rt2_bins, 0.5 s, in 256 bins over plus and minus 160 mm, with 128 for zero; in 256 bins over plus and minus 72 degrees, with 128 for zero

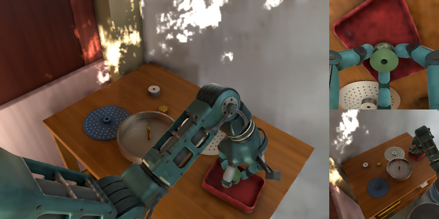R 533 -121 38, 0 0 -100, -58 81 0, 36, tips 0 -26 152, 23 13 152, -23 14 152. Camera 152 -213 583, 57 46 -68, 64 -77 0

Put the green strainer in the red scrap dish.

0 128 128 118 128 128 128 219 128 128 128 128 128 128 128 128 128
